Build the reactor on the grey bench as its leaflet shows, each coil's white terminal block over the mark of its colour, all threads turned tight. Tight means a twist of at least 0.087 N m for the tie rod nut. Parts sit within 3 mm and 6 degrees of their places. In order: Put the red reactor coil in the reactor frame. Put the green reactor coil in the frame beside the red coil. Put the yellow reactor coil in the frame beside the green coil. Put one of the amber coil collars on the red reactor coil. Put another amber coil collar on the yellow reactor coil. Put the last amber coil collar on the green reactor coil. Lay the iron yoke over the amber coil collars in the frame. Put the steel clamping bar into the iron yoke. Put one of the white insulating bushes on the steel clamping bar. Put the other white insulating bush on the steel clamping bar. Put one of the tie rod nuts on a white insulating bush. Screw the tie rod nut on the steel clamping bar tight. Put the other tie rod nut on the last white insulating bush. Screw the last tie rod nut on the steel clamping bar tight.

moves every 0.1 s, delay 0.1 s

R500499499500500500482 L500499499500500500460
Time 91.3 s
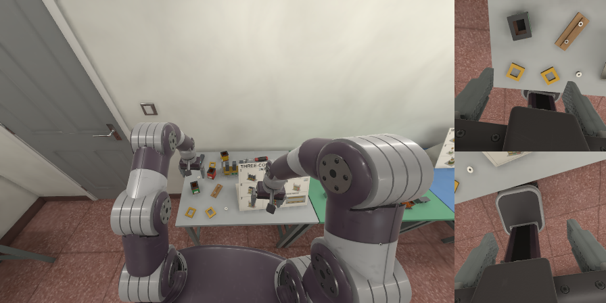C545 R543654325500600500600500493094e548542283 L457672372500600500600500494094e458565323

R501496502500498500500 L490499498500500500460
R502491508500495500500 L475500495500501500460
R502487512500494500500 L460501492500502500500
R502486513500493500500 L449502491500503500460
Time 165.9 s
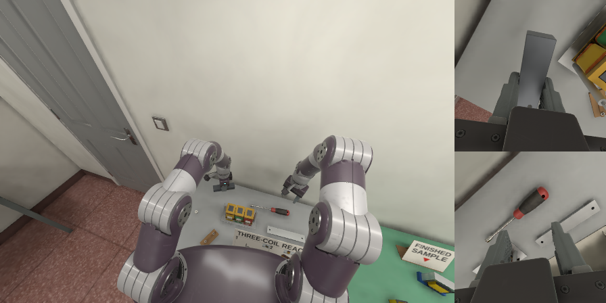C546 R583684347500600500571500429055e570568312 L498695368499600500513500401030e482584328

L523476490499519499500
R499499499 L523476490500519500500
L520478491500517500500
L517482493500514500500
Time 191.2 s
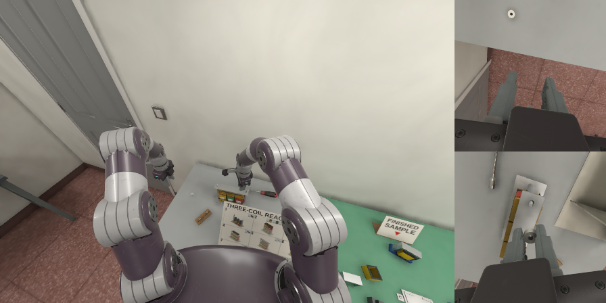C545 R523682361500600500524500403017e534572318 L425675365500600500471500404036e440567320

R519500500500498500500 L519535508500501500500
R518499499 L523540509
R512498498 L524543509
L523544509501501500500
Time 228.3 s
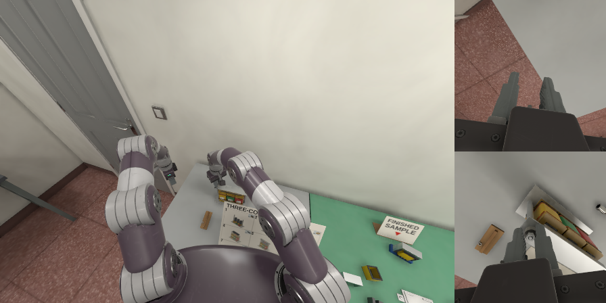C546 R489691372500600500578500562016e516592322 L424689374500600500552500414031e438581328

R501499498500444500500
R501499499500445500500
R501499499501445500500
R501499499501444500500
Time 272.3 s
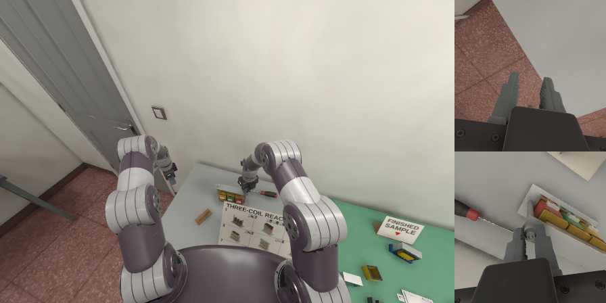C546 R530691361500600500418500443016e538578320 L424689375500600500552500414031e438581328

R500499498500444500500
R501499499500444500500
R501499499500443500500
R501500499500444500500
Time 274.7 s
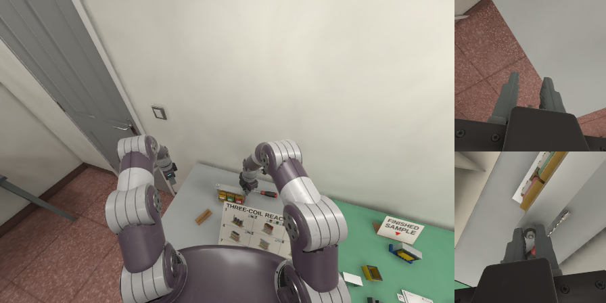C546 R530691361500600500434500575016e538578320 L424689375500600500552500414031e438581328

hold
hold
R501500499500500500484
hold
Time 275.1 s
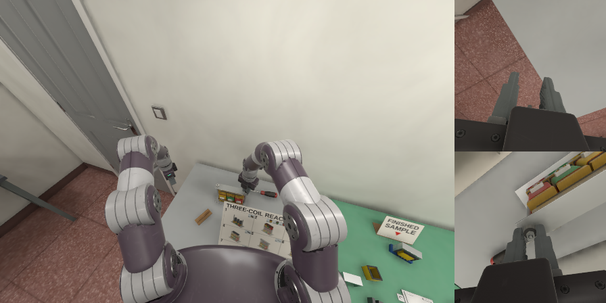C546 R530691361500600500420500560016e538578320 L424689374500600500552500414031e438581328

R500499499
hold
hold
hold
R501499499501523500500
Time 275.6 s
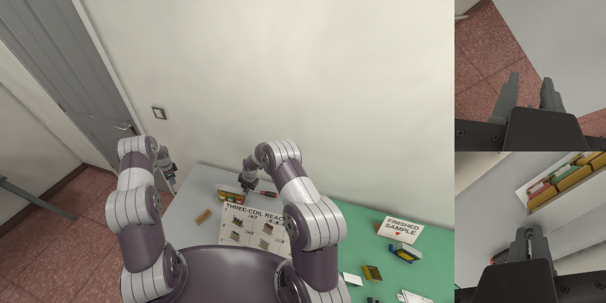C546 R530691361500600500420500560009e538578320 L424689374500600500552500414031e438581328

R501499499501545500500
R501499499500554500500
R501499499500556501500
R500499499500557501500
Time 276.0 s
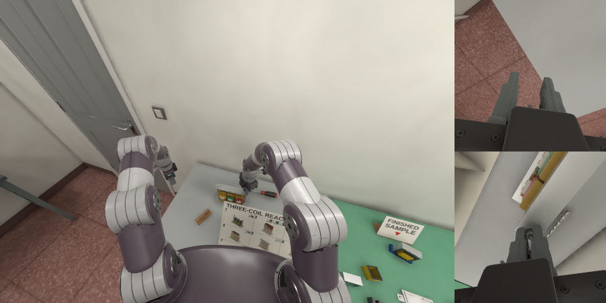C546 R530691361500600500459500591009e538578320 L424689375500600500552500414031e438581328

R500499499500557500500
R500499499500555500500
R500499499500556500500
R500499499500556501500
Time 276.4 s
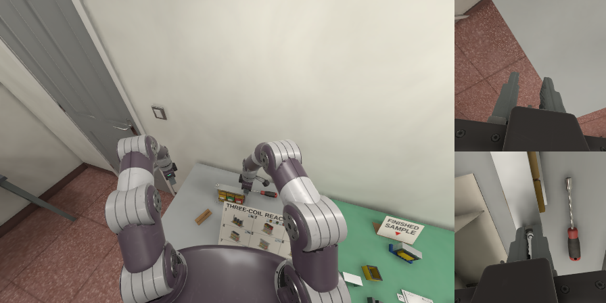C546 R530691361500600500547500588009e538578320 L424689375500600500552500414031e438581328

R501499499500555501500
R501499499500556500500
R501499499500555500500
R501499500500556500500
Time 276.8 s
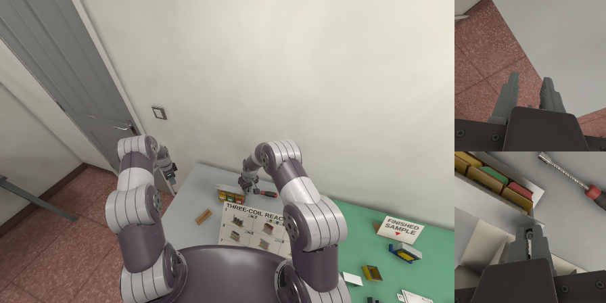C546 R530691361500600500596500527009e538578320 L424689375500600500552500414031e438581329

R501499500500556500500
R501499500501555500500
R501499500501555500500
R501499500501555500500
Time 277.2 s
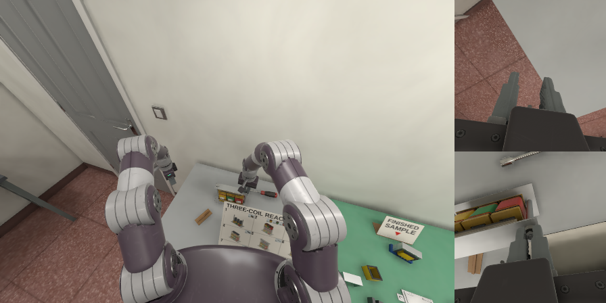C546 R530691361501600500591499458009e538578321 L424689375500600500552500414031e438581329

R501499499500556500500
R501499499500556500500
R501499499501555500500
R501499499501556500500
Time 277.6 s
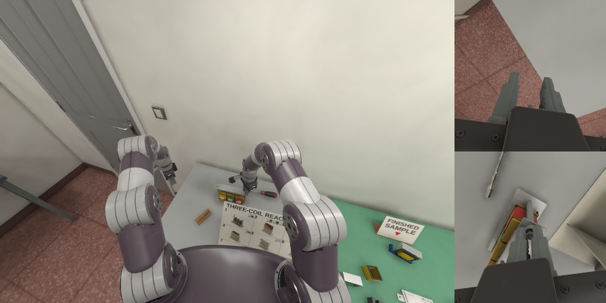C546 R530691361500600500533499406009e538578320 L424689375500600500552500414031e438581328

R501499499500557500500
R501499499500556500500
R501499499500556500500
R501499499501556500500
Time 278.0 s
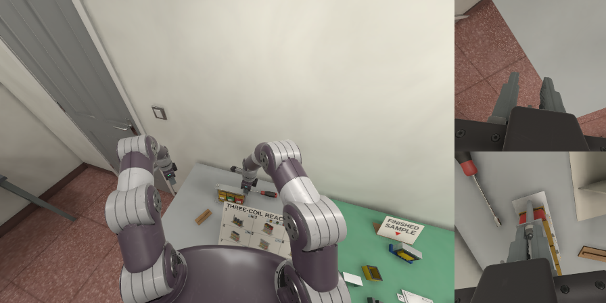C546 R530691361500600500446500416009e538578320 L424689374500600500552500414031e438581328

R501499499501552500510
R501499499500533500507
R501499499500513500500
hold
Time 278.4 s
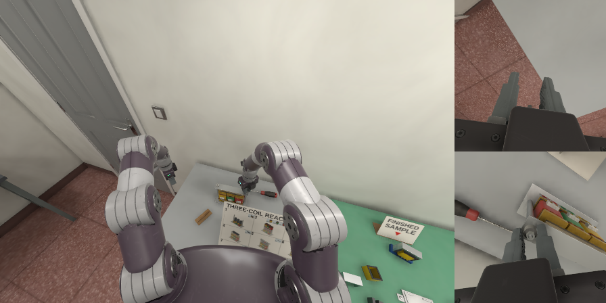C546 R530691361500600500408500461016e538578320 L424689375500600500552500414031e438581328

R501499498500496500500
R501499498500477500500
R501499499500457500500
R501500499500447500500
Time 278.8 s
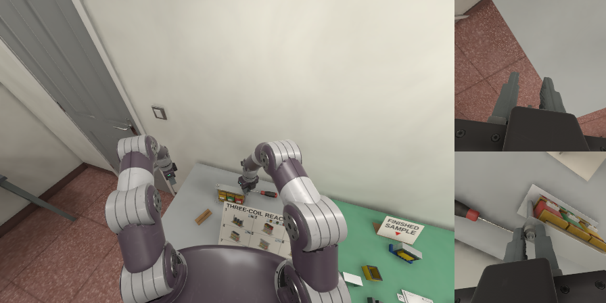C546 R530691361500600500413500450016e538578320 L424689374500600500552500414031e438581328

R501500499500444500500
R501499499500444500500
R500499499500444500500
R500499499500445500500
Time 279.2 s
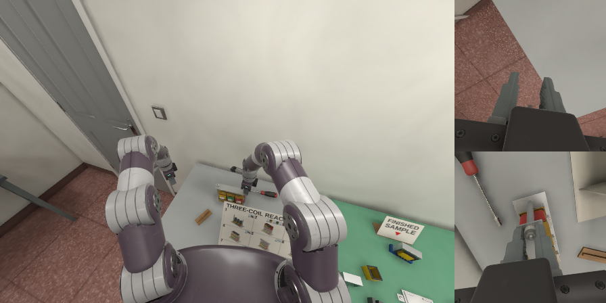C546 R530691361501600500475500403016e538578320 L424689374500600500552500414031e438581328

R501499499500445500500
R501499499500445500500
R501499499500445500500
R501499499500444500500
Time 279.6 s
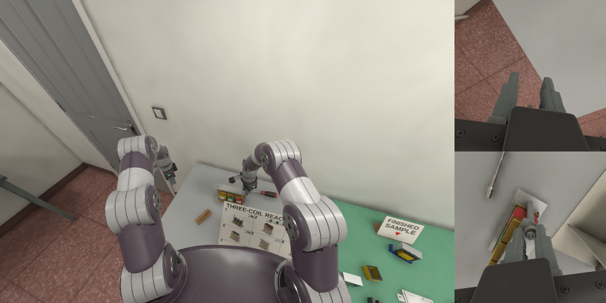C546 R530691361501600500551500414016e538578320 L424689375500600500552500414031e438581328

R501499499500445500500
R501500498500444500500
R501500498499444500500
R501499499499444500500
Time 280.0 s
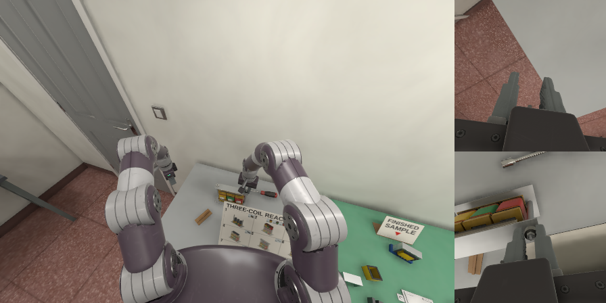C546 R530691361500600501599500488016e538578320 L424689375500600500552500414031e438581328

R501499500500444500500
R500499499501444500500
R500499498500444500500
R501499498500444500500
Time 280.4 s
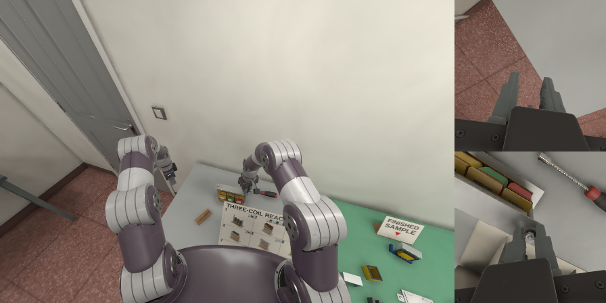C546 R530691361500600500577500563016e538578320 L424689374500600500552500414031e438581328

R501499499500444500500
R501499499500444500500
R501499499500445500500
R501500499501444500500
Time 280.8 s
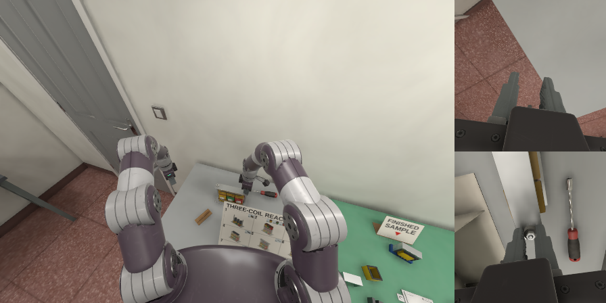C546 R530691361500600500518500598016e538578320 L424689375500600500552500414031e438581328

R501499499501444500500
R500499499500444500500
R500499499500448500500
R501500499500466500500
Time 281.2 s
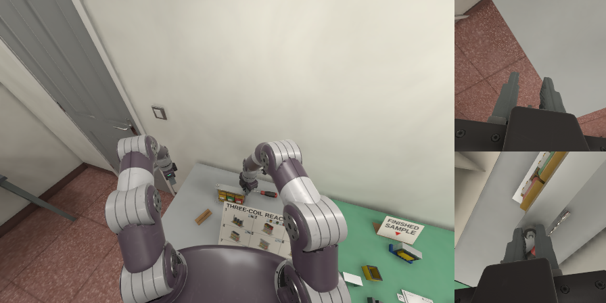C546 R530691361500600500442500581016e538578320 L424689375500600500552500414031e438581328

hold
R501499499
R501499499500500500484
hold
hold
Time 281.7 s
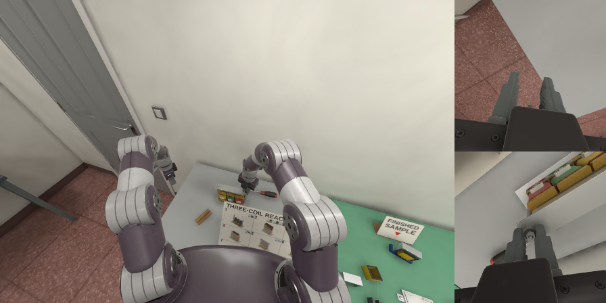C546 R530691361500600500420500560016e538578320 L424689375500600500552500414031e438581328

hold
hold
hold
hold
hold
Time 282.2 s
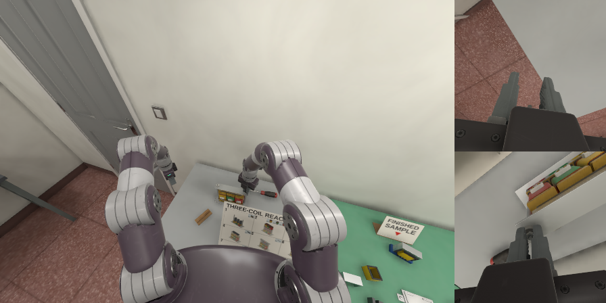C546 R530691361500600500420500560009e538578320 L424689374500600500552500414031e438581328

hold
hold
R501499499501523500500
R501499499501545500500
R501499499500555500500
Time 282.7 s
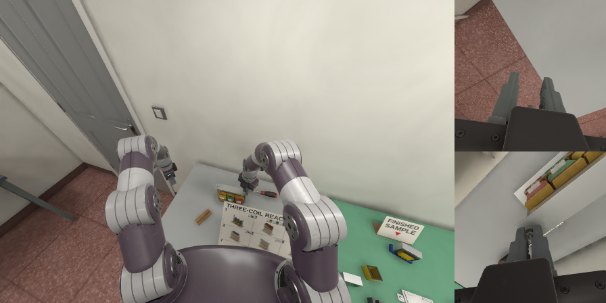C546 R530691361500600500442500582009e538578320 L424689374500600500552500414031e438581328

R501499499500556500500
R501499499500556500500
R501499499500555500500
R501499499500555500500
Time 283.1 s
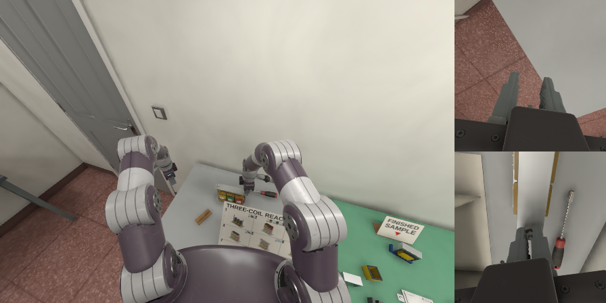C546 R530691361500600500518500598009e538578320 L424689375500600500552500414031e438581328

R501499499500556501500
R501499499500556501500
R501499499500556500500
R501499499500556500500
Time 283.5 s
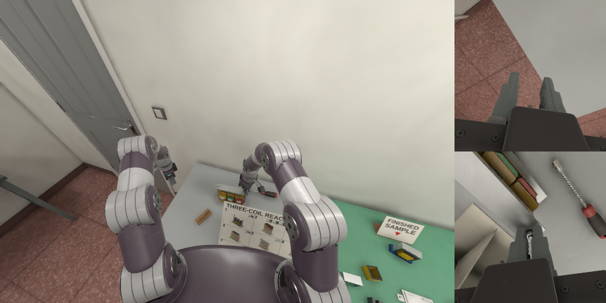C546 R530691361500600500578500563009e538578320 L424689375500600500552500414031e438581328

R501499499500556500500
R501499499500556500500
R501499499500556500500
R501499499500556500500
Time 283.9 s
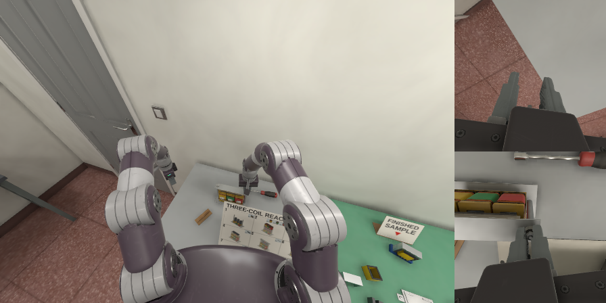C546 R530691361500600500599500487009e538578320 L424689375500600500552500414031e438581328

R501499499501555500500
R501499499501556500500
R501499499501556500500
R501499499500556501500
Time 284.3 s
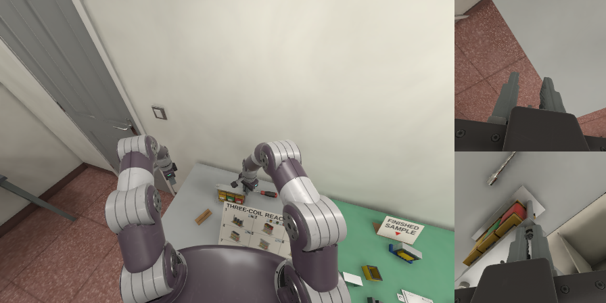C546 R530691361501600500560500420009e538578320 L424689375500600500552500414031e438581328

R501499499500556501500
R501499499500556500500
R501499499500556500500
R501499499500556500500
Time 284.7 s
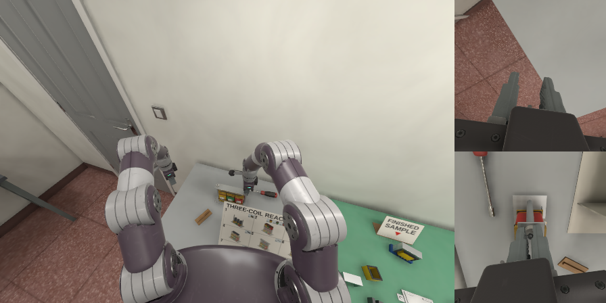C546 R530691361500600500474500403009e538578320 L424689374500600500552500414031e438581328

R501499499500556500500
R501499499500556500500
R501499499501552500510
R501499499500533500507
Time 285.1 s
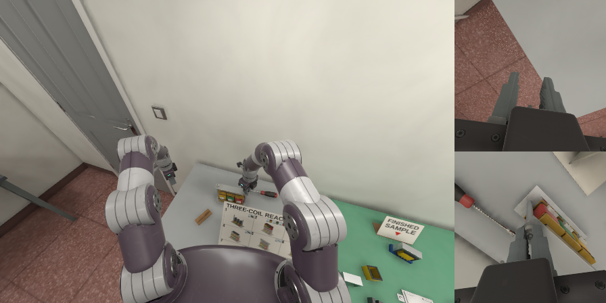C546 R530691361500600500418500443009e538578321 L424689374500600500552500414031e438581328

R501499499500514500500
hold
R501499499500496500500
R501499498500477500500
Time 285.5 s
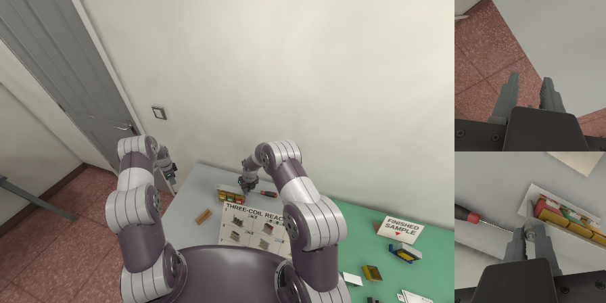C546 R530691361500600500408500460016e538578320 L424689374500600500552500414031e438581328

R501499499500457500500
R500499499500446500500
R500499499500444500500
R501499499501444500500
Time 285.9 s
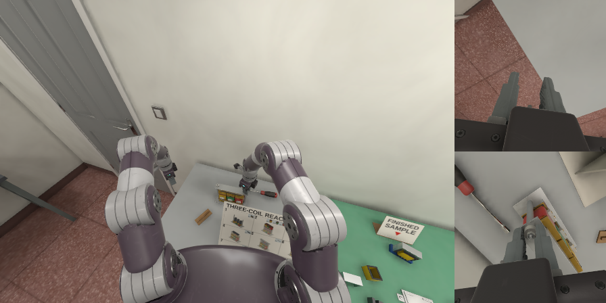C546 R530691361500600500446500416016e538578321 L424689375500600500552500414031e438581328

R501499499501444500500
R501500499500444500500
R501500498500444500500
R501499499500445500500
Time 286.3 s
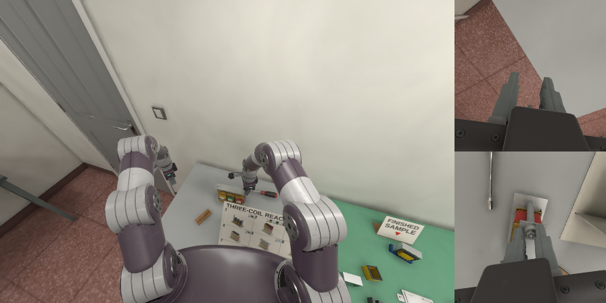C546 R530692361500600500534500406016e538578320 L424689375500600500552500414031e438581328

R501499499500444500500
R501499499500445500500
R501499499500445500500
R501499499500445500500
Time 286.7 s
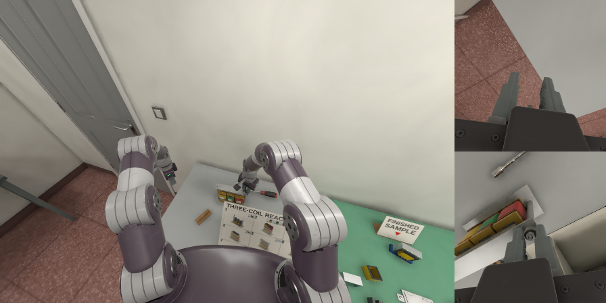C546 R530691361500600500591500459016e538578320 L424689375500600500552500414031e438581328

R500499499500444500500
R500499498500444500500
R501499499500444500500
R501500499500444499500
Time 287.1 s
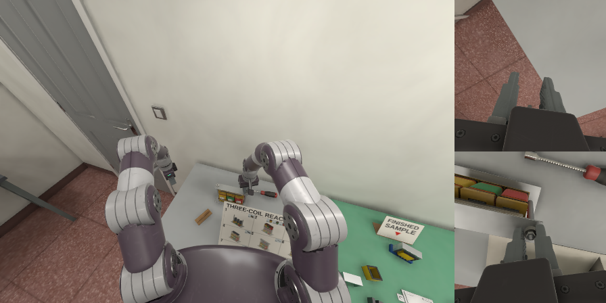C546 R530691361500600500596500527016e538578320 L424689374500600500552500414031e438581328

R501500499500444499500
R501499499500444500500
R501499499500444500500
R501499499500445500500
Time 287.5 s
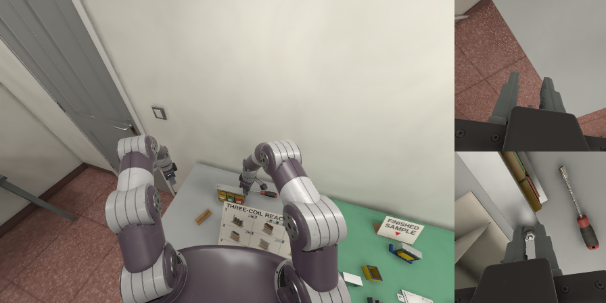C546 R530691361500600500546500589016e538578320 L424689374500600500552500414031e438581328

R500499499500444500500
R500499499500444500500
R501499499501444500500
R501499499501444501500
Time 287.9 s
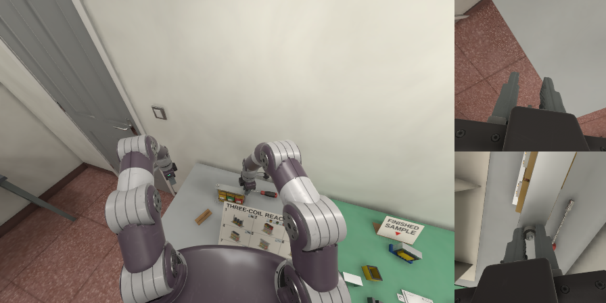C546 R530691361500600500469500595016e538578321 L424689374500600500552500414031e438581328

R501499499500447500500
R501499499500467500500
R501499499500487500500
hold
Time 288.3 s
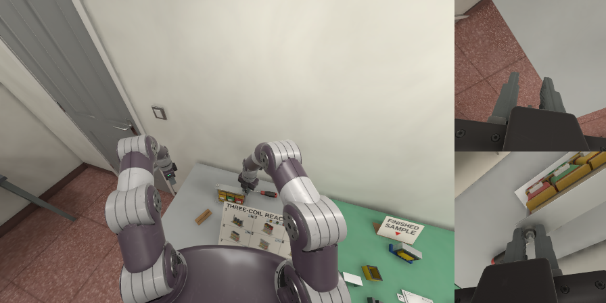C546 R530691361500600500420500561016e538578320 L424689375500600500552500414031e438581328

R501500499500500500484
hold
hold
hold
